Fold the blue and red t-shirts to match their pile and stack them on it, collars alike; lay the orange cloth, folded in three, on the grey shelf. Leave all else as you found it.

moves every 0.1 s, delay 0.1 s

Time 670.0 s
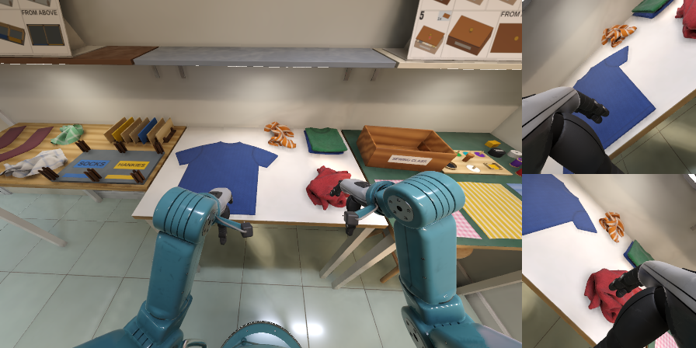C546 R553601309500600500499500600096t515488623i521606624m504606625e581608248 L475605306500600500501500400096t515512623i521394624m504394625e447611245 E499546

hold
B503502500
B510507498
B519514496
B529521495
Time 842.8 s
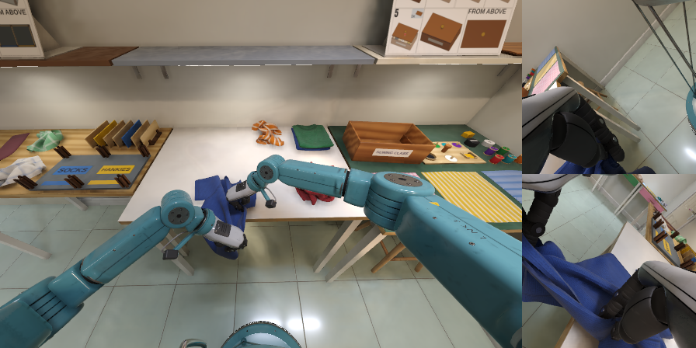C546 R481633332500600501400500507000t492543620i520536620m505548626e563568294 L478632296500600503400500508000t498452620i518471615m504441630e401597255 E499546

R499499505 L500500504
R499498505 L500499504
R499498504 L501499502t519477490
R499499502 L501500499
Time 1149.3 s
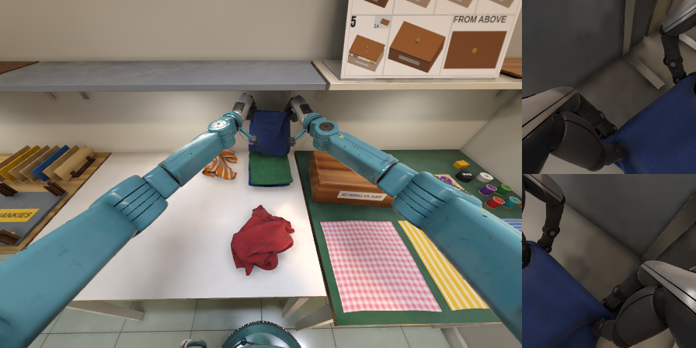C546 R526579405475558578482418555003t515535624i522552626m505553627e578568292 L492577405525558578482582445002t515464625i522448626m503447626e438570293 E499546

hold
hold
hold
hold
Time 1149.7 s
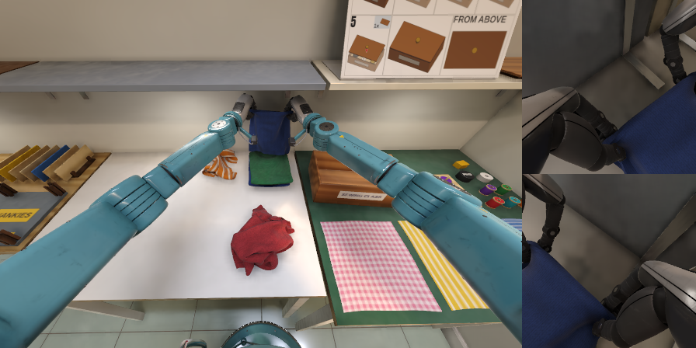C546 R526579405475558578482418555003t515535624i522552626m505553627e578568292 L492577405525558578482582445002t515464625i522448626m503447626e438570293 E499546

hold
hold
hold
hold
hold
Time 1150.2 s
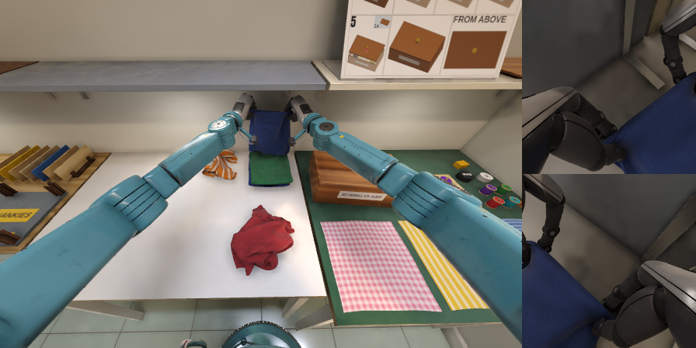C546 R526579405475558578482418555003t515535624i522552626m505553627e578568292 L492577405525558578482582445002t515464625i522448626m503447626e438570293 E499546

hold
hold
Le496495502
Le493490504
Le493488505
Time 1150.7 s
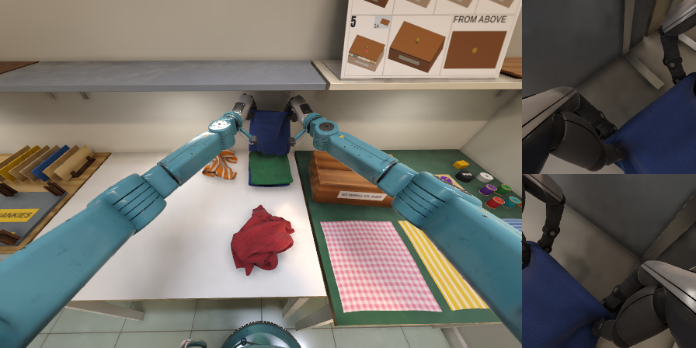C546 R526578405475557578482418555003t515535624i522552626m505553627e578568292 L492577405525558578482582445002t515464625i522448626m503447626e436568294 E499546

Le494487505
L500500500e494486505
Le495486505
Le496485504
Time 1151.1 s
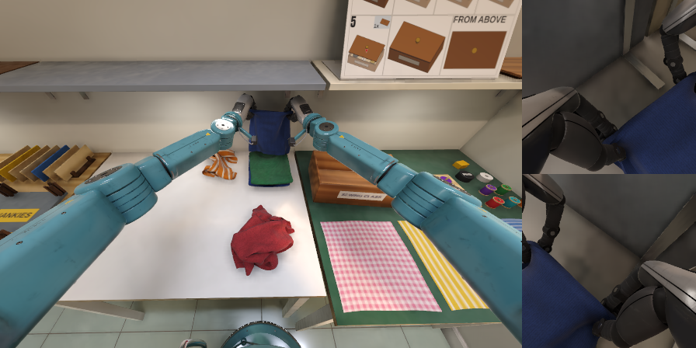C546 R526579405475558578482418555003t515535624i522552626m505553627e578568292 L492577405525558578482582445002t515464625i522448626m503447626e434562296 E499546

Le497484504
Le498484504
R500500498 L499499498e497484504
R501499483e520497494 L500499483e480487501
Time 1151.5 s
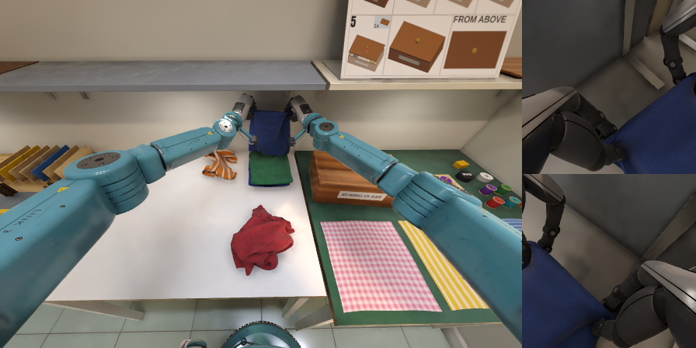C546 R526579405475558578482418555003t515535624i522552626m505553627e579568292 L492577405525558578482582445002t515464625i522448626m503447626e433555297 E499546

R501499464e537498488 L500499464e463491497
R501501462e534500486 L500501462e466495495
R500502473e521501490 L500500474e479497496
R500501502e499500500 L500501502e501501500
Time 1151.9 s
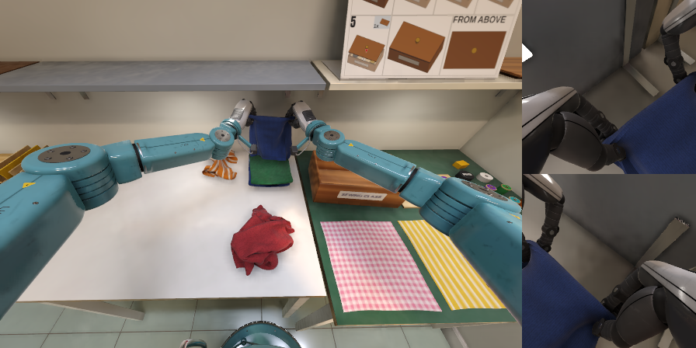C546 R526578392475557578483418555003t515535624i522552626m505553627e591567287 L492577392525557578483582445002t515464625i522448626m503447626e421553296 E499546

R500502532e474500512 L500502532e526505504
R499502537 L500502537e533506505
R500503524 L500503523e524505502
R500501513 L500501512e516504501
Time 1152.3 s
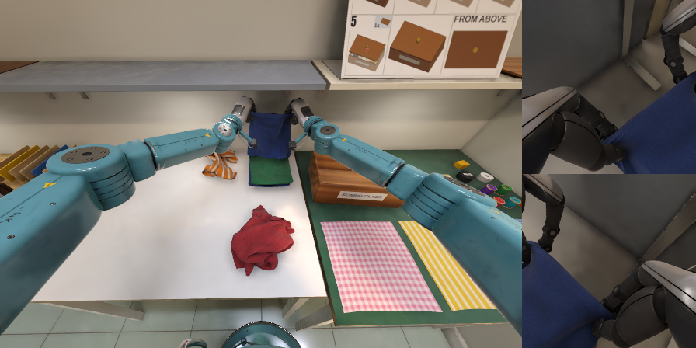C546 R526579403475558578482418555003t515535624i522552626m505553627e581567291 L492578403525558578482582445002t515464625i522448626m503447626e431555297 E499546

R500501510 L500501510501500500500e516504500
R500503511 L500503511e517505500
R500501512501500500500 L500502512e519504500
R500502511 L500502511e521503500
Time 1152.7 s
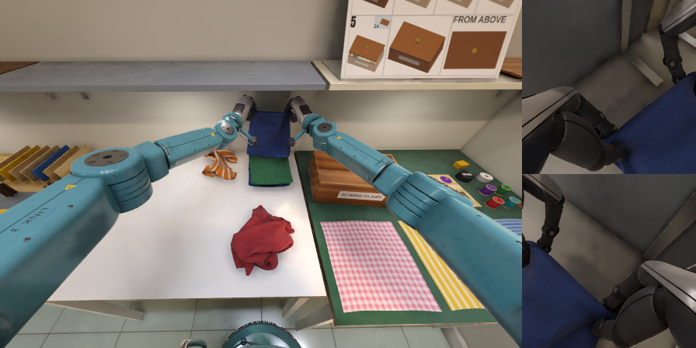C546 R526580408475557578482418554003t515534624i522552626m505553627e574569293 L492579408525557578482582445002t515464625i522448626m503447626e438556297 E499546

R500496512502500500500 L501501511501500499500e530503498
R501497512501500500500 L501502511e541502495
R500516503498500500500 L499512504499500501500e530505495
R500534492496500499500 L499528493497500502500e498516496
